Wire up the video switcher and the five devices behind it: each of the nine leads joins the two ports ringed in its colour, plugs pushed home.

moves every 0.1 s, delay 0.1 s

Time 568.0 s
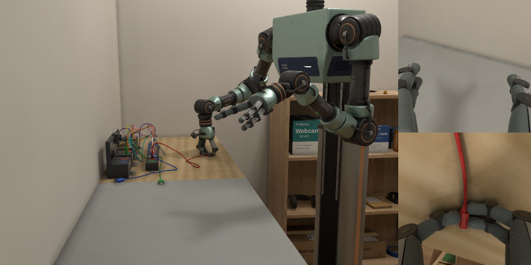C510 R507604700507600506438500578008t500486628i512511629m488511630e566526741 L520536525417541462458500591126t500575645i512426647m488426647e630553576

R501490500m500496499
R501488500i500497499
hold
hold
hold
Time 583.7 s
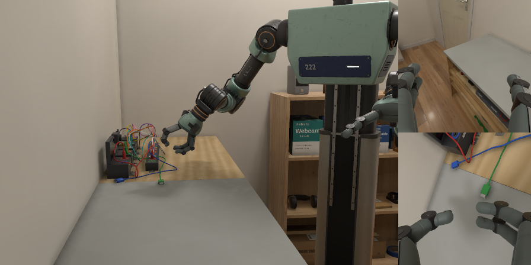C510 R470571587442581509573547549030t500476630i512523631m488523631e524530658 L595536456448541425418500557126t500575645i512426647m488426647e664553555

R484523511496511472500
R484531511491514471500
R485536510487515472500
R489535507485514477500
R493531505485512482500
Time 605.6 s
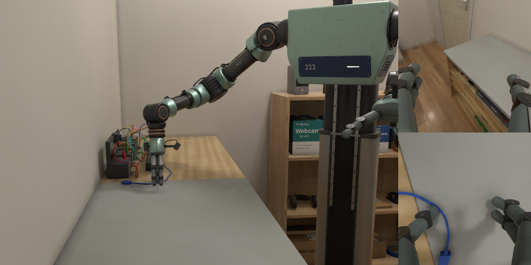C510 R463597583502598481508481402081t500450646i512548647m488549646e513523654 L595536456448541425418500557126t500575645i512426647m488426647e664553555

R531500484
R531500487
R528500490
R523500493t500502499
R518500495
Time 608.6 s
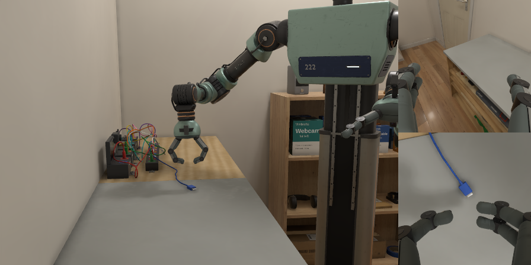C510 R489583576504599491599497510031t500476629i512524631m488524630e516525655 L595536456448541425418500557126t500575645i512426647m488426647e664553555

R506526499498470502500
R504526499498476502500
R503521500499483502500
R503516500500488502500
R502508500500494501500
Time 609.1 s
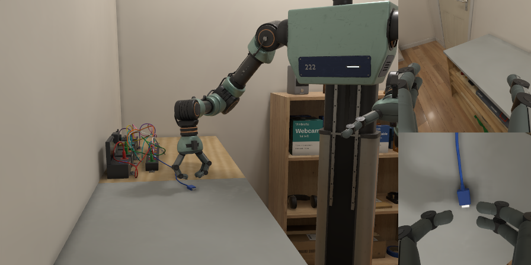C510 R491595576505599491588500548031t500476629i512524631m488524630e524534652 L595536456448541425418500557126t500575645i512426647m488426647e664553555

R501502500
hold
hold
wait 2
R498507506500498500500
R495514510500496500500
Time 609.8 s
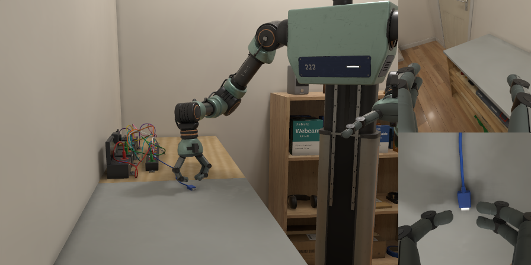C510 R490597576505599491587500550031t500476629i512524631m488524630e525534652 L595536455448541425418500557126t500575645i512426647m488426647e664553555

R496515508
R499512503
R501509501
R501505500
R501503500
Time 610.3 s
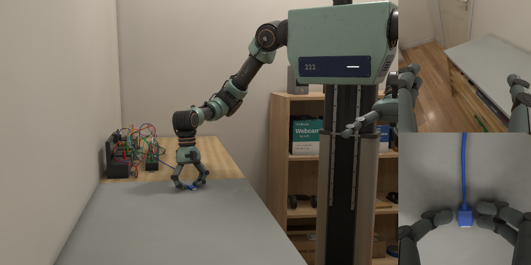C510 R489603578506599491585500552031t500476629i512523630m488524630e526536651 L595536455448541425418500557126t500575645i512426647m488426647e664553555

hold
R501501500
Ri500500501
hold
Rm500498500
Rt500503498i500497500m500496499
Rt500505498i500496500m500495499
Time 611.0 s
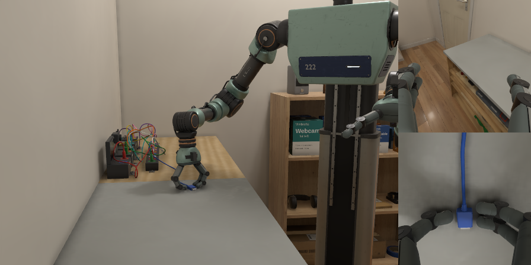C510 R489604578505599491585500552030t500476629i512523629m488523630e527536651 L595536455448541425418500557126t500575645i512426647m488426647e664553555

Rm500496499
R500497500t500503499i500497500m500497499
R501493501t500502500
R501490501t500502500i500498500m500498500
R501489501t500502500i500498500m500498500
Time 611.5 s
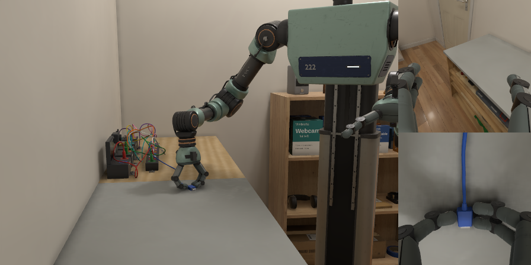C510 R489602578505599491585500552020t500481627i512518629m488518629e526535652 L595536455448541425418500557126t500575645i512426647m488426647e664553555

R501492500t500503502i500497502m500497502
Ri500497502m500497502
Rt500503502i500496501m500496501
Rt500503500i500495500m500495500
Rt500504500i500495500m500495500
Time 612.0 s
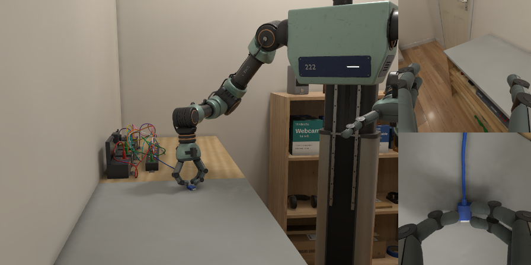C510 R489600578505599491585500552012t500485630i512514631m488514631e525534652 L595536456448541425418500557126t500575645i512426647m488426647e664553555

Rt500504500i500495500m500495500
Rt500504500i500495500m500495500
Rt500504500i500495500m500495500
R501497500t500493500i500507500m500508500
R503491498t500486500i500516500m500516500
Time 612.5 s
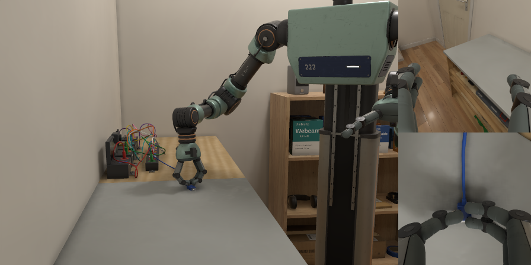C510 R489600578505599491585500552000t500491630i512507631m488507631e525534652 L595536456448541425418500557126t500575645i512426647m488426647e664553555

R504487495i500515500
R505489493500501500500
R504494493500502500500t500497500
R503497496
hold
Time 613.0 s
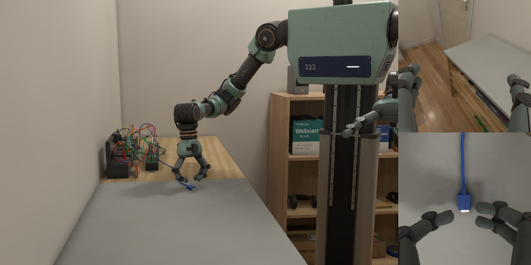C510 R490596575505599491586500551029t500476630i512523631m488523631e525535651 L595536455448541425418500557126t500575645i512426647m488426647e664553555

hold
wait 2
R498506506
R495513511
R497515509
R499512503
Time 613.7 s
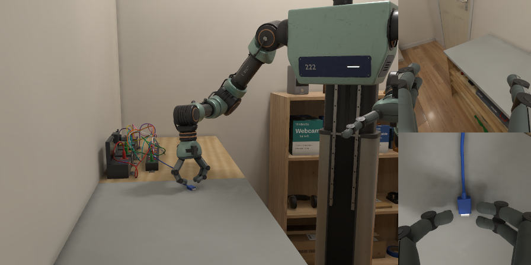C510 R489600578505599491586500551030t500476630i512523631m488523631e525534652 L595536455448541426418500557126t500575645i512426647m488426647e664553555

R501509500
R501506500
R501503500
R501501501
hold
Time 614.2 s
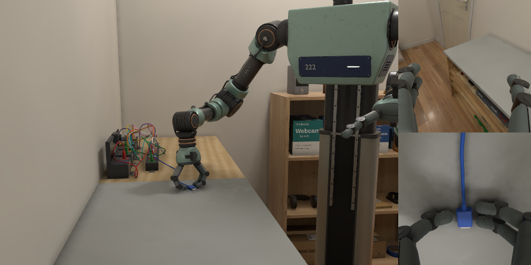C510 R489603578505599491586500551030t500476630i512523630m488523631e527536651 L595536455448541425418500557126t500575645i512426647m488426647e664553555

hold
Rt500507500i500496501m500494500
hold
Ri500496501
Rt500503500i500496501m500494500
Rt500497500i500496501m500499500
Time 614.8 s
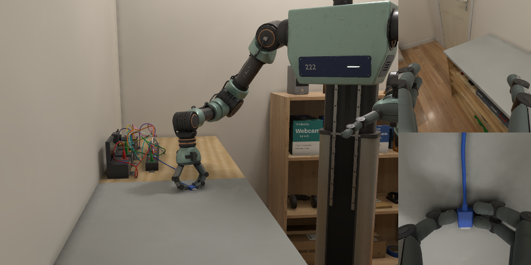C510 R489603578505599491586500551019t500482630i512519630m488518631e527536651 L595536455448541425418500557126t500575645i512426647m488426647e664553555

Ri500496501m500500499
Ri500499501
Rt500503499m500497499
Rt500505498i500499499m500495498
Rt500505498
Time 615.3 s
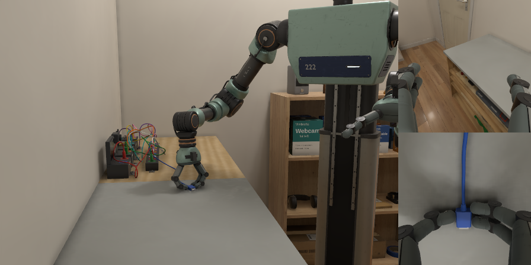C510 R489603578505599491586500551018t500481629i512515630m488516630e527536651 L595536455448541425418500557126t500575645i512426647m488426647e664553555

R501499500t500504498i500497499m500495499
R501496500m500496499
R501492500
R501488501m500496498
R501490501
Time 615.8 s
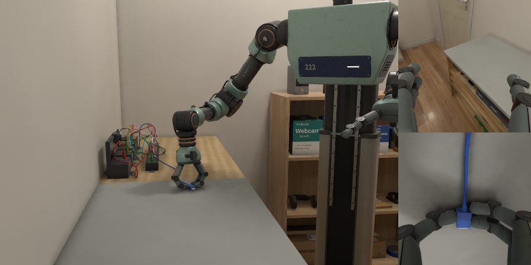C510 R489602578505599491586500551016t500482629i512515630m488515631e526535652 L595536455448541425418500557126t500575645i512426647m488426647e664553555

R501494501
hold
R501499500
hold
R501495501501499502500t500509496i500493497m500492496
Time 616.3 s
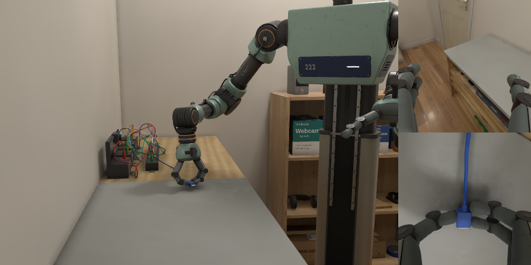C510 R489600578505599491586500551016t500482629i512515630m488515630e525534652 L595536456448541425418500557126t500575645i512426647m488426647e664553555

R500487504503497506500t500516491i500488493m500486492
R498478509506494511500t500520488i500484491m500482490
R495470514509492515500t500520487
R489465521511491520500t500518489i500488493m500483491
R482463529514490524500t500515491i500491496m500485493
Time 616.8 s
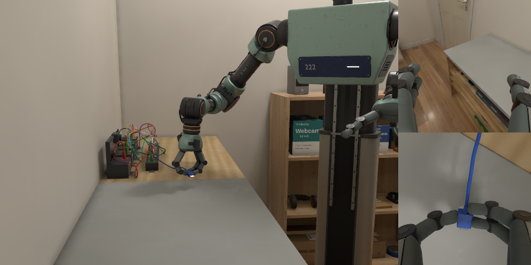C510 R486588584484599502579512560012t500484629i512511629m488515630e523529657 L595536455448541425418500557126t500575645i512426647m488426647e664553555

R475465533516490527500t500517489i500489494m500483492
R469469536517490528500t500519487i500487493m500481490
R464474536517490528500t500521486i500486492m500480489
R459479536517490528500t500521485
R455485535517490528500i500485491
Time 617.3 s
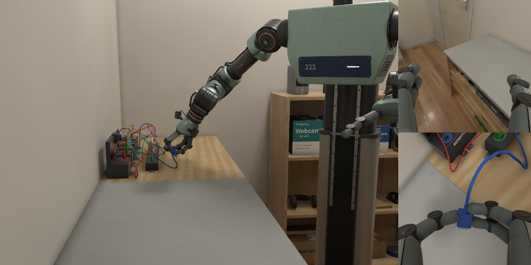C510 R467573602438575521557525579012t500484630i512511629m488515631e519518667 L595536456448541426418500557126t500575645i512426647m488426647e664553555

R451490534518489528500t500521485m500479488
R450496531518487526500
R449501528517485525500
R448507525518482523500
R451512520518480521500
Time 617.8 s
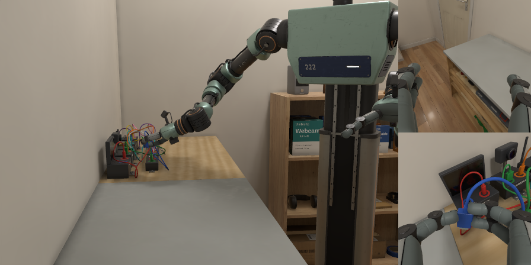C510 R439571617407532518524516596012t500484630i512511629m488515631e523516672 L595536456448541426418500557126t500575645i512426647m488426647e664553555

R458515514518481516500
R469516508516484511500
R478514504512487508500
R487511501508491504500
R493507500505495502500t500520486i500486492m500480489
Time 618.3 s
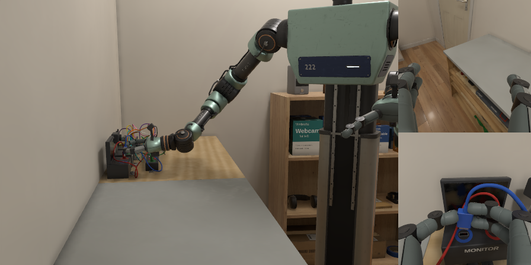C510 R423578621401511497496493600012t500484630i512511629m488515631e528525668 L595536456448541426418500557126t500575645i512426647m488426647e664553555

R498503500t500517489i500489494m500483491
Rt500516490i500490495m500484492
hold
hold
R501500500501498498500
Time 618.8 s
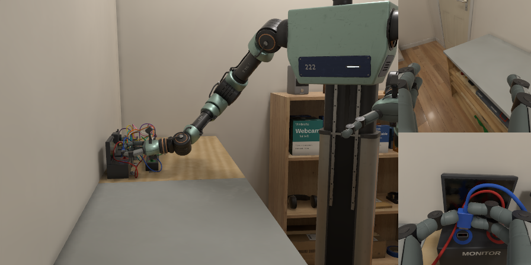C510 R422579621401510496495491599012t500484630i512511630m488515631e528526667 L595536456448541425418500557126t500575645i512426647m488426647e664553555

R501503500503495497500
R502504499503494496500
R502504500503495496500
R501503499
R501503500
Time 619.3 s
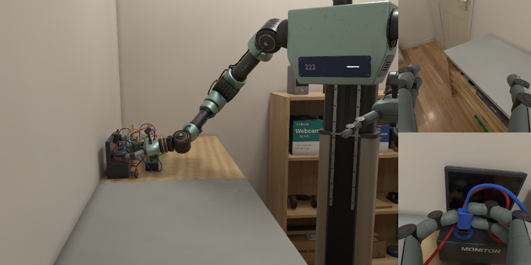C510 R422581620402516489486487598012t500484630i512511630m488515631e527523669 L595536456448541425418500557126t500575645i512426647m488426647e664553555

R500502500
R500501500
R501502500
R501503500
Rt500517489i500489493m500483491
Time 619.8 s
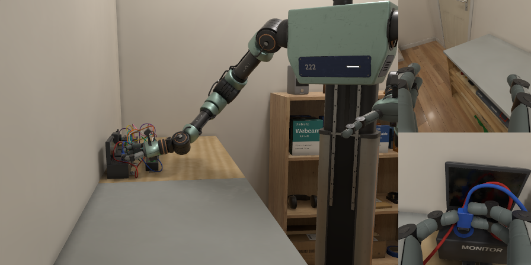C510 R422583620402516489486487598012t500484630i512512630m488515631e527524667 L595536456448541425418500557126t500575645i512426647m488426647e664553555

Rt500519487i500487492m500481490
Rt500521485i500486491m500479488
R501501501i500485491
hold
R501503501
R501505501
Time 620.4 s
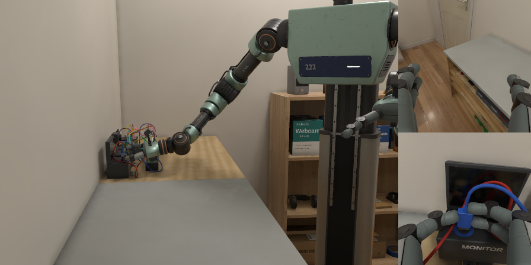C510 R422583620402516489486487598012t500484630i512511629m488515631e527525667 L595536456448541425418500557126t500575645i512426647m488426647e664553555

R501506501
R501507501
R501508501
R501510501
R501511501
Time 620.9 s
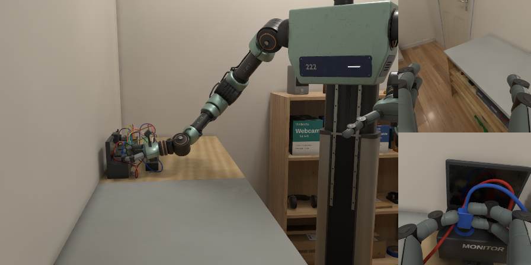C510 R422584620402515489486486598012t500485630i512511629m488515631e528526666 L596536456448541425418500557126t500575645i512426647m488426647e664553555

R501512502
hold
hold
hold
R501503501
R501499501500500499500
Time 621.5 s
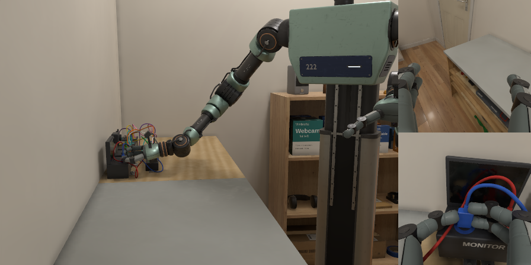C510 R422585620402516488486487598012t500485630i512512630m488515631e528527666 L596536456448541425418500557126t500575645i512426647m488426647e664553555

R501498501
R501497501
hold
Rt500519487i500487492m500481489
Rt500518488i500488493m500481490
Rt500520486i500486492m500480489
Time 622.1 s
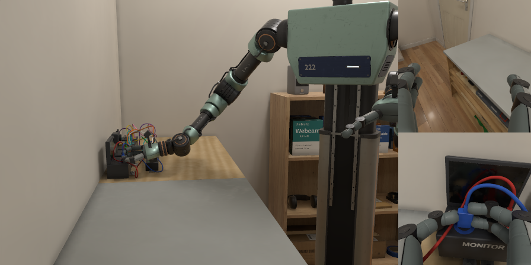C510 R422584620402517488486487598012t500484630i512511630m488515631e528525667 L595536455448541425418500557126t500575645i512426647m488426647e664553555

hold
Rt500515490i500491495m500485492
R502498500t500503497i500502499m500497497
Rt500494500i500509501m500505499
R503498500t500493501i500510501m500507499
R506498501t500493500i500510501m500507499
R510497502t500496500i500505501m500504500
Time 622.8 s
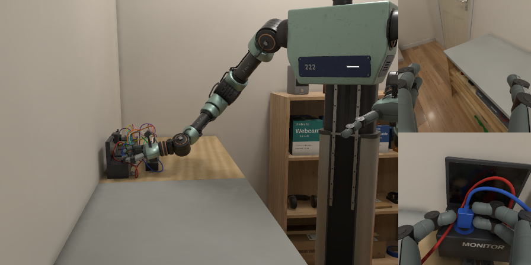C510 R423584620402516489486487598026t500478630i512520630m488521630e528525667 L595536456448541425418500557126t500575645i512426647m488426647e664553555

R516494502t500499499i500502500m500501500
R523491502
R531489500t500501500i500499500
R536489498499500500500
R529489498495502500500
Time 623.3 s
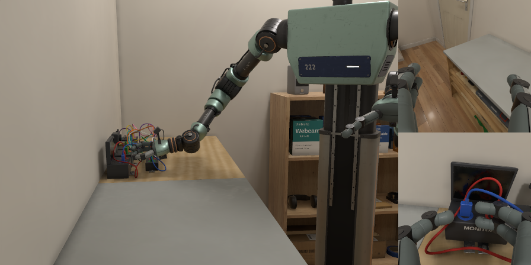C510 R435580620402517488486487598028t500477629i512522631m488522630e530519675 L595536456448541425418500557126t500575645i512426647m488426647e664553555

R518488499491505501500
R514484500485508501500
R516480499480510501500
R518478498475512500500
R519477498470514500500
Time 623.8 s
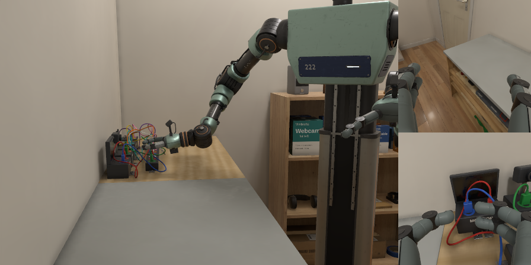C510 R444572620401515498501517599027t500477629i512521631m488522630e531516677 L595536456448541425418500557126t500575645i512426647m488426647e664553555

R519478496468515501500
R516481494468514501500
R512484492467514501500
R509488491468513501500
R506491489468513501500
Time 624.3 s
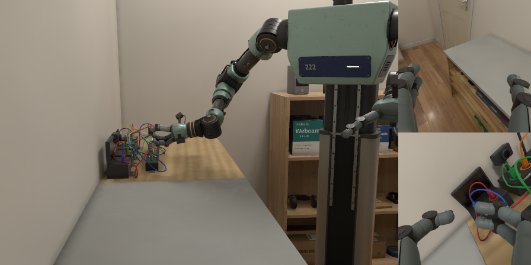C510 R452563617403518514523569569027t500477629i512521631m488522630e531517676 L595536456448541425418500557126t500575645i512426647m488426647e664553555

R503494487467513500500
R500496485466513500500
R497498484467512501500
R494501483468512501500
R492503481468512501500
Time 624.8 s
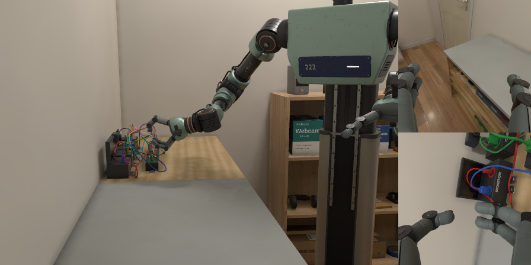C510 R451563609407529523532594512027t500477629i512521631m488522630e531526669 L595536456448541425418500557126t500575645i512426647m488426647e664553555

R490505479467512500500
R488506478467512500500
R487507478467512500500
R485508477467513500500
R484509477468513500500
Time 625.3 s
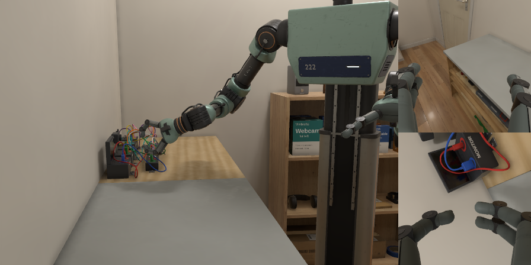C510 R444567598412542522527582450027t500477629i512521631m488522630e530535656 L595536455448541425418500557126t500575645i512426647m488426647e664553555

R484509476467514500500
R485508477468514500500
R487507478469514500500
R490506482473513500500
R493504486478511500500
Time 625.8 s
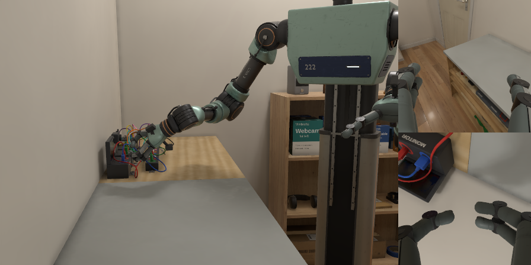C510 R436572586417553517508542410027t500477629i512521631m488522630e527539643 L595536455448541425418500557126t500575645i512426647m488426647e664553555

R496501490484509500500
R498500494489506500500
R500499497494503500500
hold
hold
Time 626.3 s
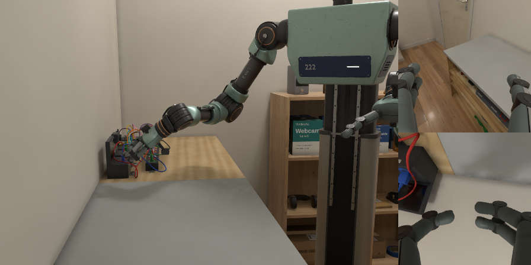C510 R434573583419556515499525403027t500477629i512521631m488522630e526540640 L595536456448541425418500557126t500575645i512426647m488426647e664553555

hold
R501494501e500495500 L501494500e500495499
R501486501e500488500 L501486500e500487500
R501480500e501482499 L501481501e500481500
R501482500e501483499 L502483501e500482501
R501488500e501489499 L502488501e500488500
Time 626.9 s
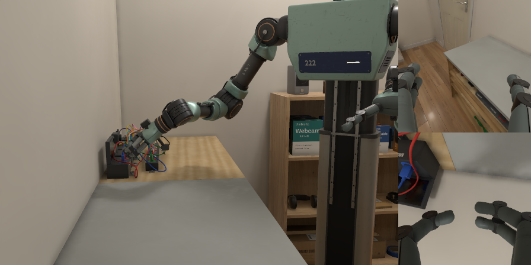C510 R434567583419556515499525403027t500477629i512521631m488522630e525533640 L595530456448541426418500557126t500575645i512426647m488426647e664547555

hold
hold
hold
R501498501 L501499500
hold
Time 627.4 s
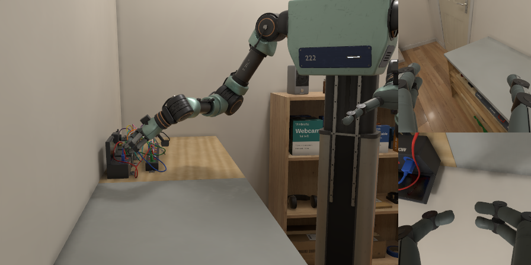C510 R434566583419556515499525403027t500477629i512521631m488522630e525532640 L595528456448541426418500557126t500575645i512426647m488426647e664546555

B500500497
B499501486
B497502472
B496503456
B495503445
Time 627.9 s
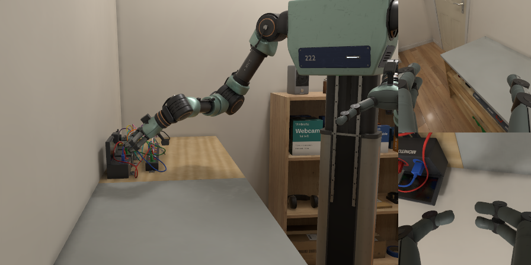C510 R434566593420556520494525403027t500477629i512521631m488522630e530532648 L588529457444541429421500562126t500575645i512426647m488426647e662546552

B494504434
B494505429
B494506424
B494505426
B494504431
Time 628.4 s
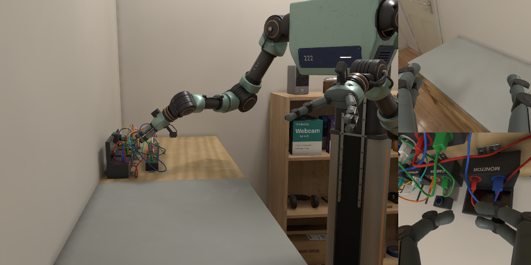C510 R443566641427556539470525408027t500477629i512521631m488522630e550532671 L558528472428541445439500579126t500575645i512426647m488426647e653546545

B494504437
B495504445
B496503458
B498502473
B499500489
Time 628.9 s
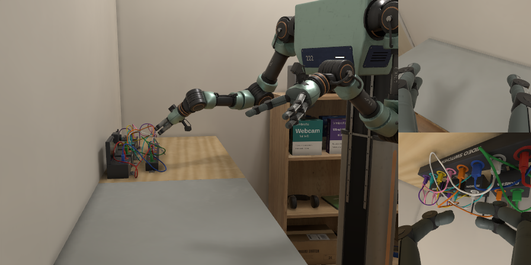C510 R458566677436556552453525415027t500477629i512521631m488522630e567532684 L538528488418541460456500590126t500575645i512426647m488426647e645546541

hold
hold
hold
R502498500
hold
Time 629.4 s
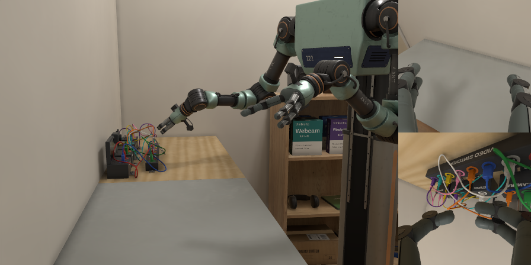C510 R459566678437556553452525416027t500477629i512521631m488522630e567532684 L536528489418541461457500590126t500575645i512426647m488426647e645546541

hold
hold
R501498498496502502500
R500498496491504504500
R500497494485506505500
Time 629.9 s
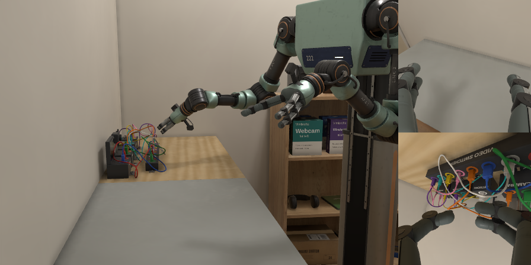C510 R459565678437557552450521416027t500477629i512521631m488522630e566532684 L536528489418541461457500590126t500575645i512426647m488426647e645546541

R499496491480509507500
R499495490476512508500
R499495488472515508500
R498494488471516508500
R498495488471517508500
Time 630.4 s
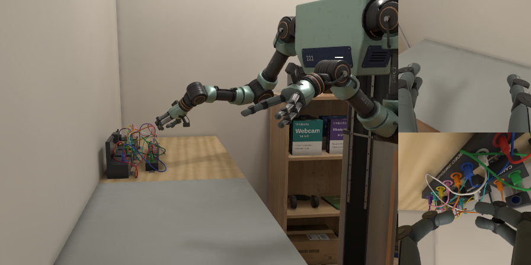C510 R458564673438568539434481428027t500477629i512521631m488522630e563527689 L537528489418541461457500590126t500575645i512426647m488426647e645546541

R499496488471518507500
R499496489471518506500
R499495489472518505500
R499495489471520505500
R499495489472520504500
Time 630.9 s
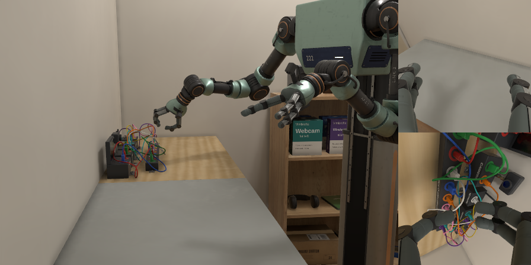C510 R456563666439577521421445473027t500477629i512521631m488522630e560522695 L537528489418541461457500590126t500575645i512426647m488426647e645546541

R499496489472520503500
R499496488472520503500
R499496489472520502500
R499496489472520501500
R499496489471520501500
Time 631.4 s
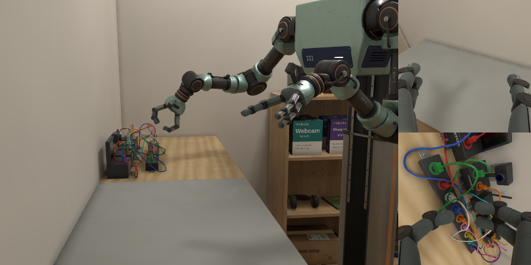C510 R455561660440580503425442532027t500477629i512521631m488522630e558516699 L537528489418541461457500590126t500575645i512426647m488426647e645546541

R499496489471521500500
R499496489472520499500
R498496488472520499500
R499497488472519499500
R500497489475517499500
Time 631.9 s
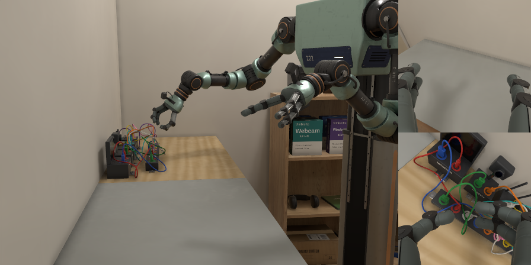C510 R454560653438577485446473580027t500477629i512521631m488522630e559512703 L536528489418541461457500590126t500575645i512426647m488426647e645546541

R500497491480513499500
R500497493485510499500
R501497495489506500500
R501498497494503500500
hold
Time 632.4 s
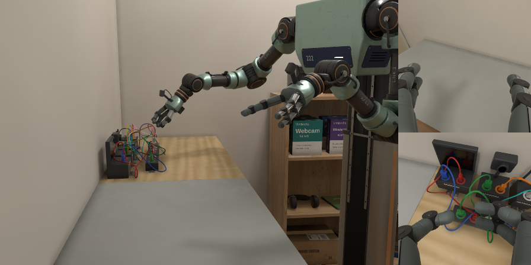C510 R453559650436572474462500593027t500477629i512521631m488522630e560511705 L536528489418541461457500590126t500575645i512426647m488426647e645546541

hold
hold
R503499509501501498500
R504501519503503494500
R505502531504506490500
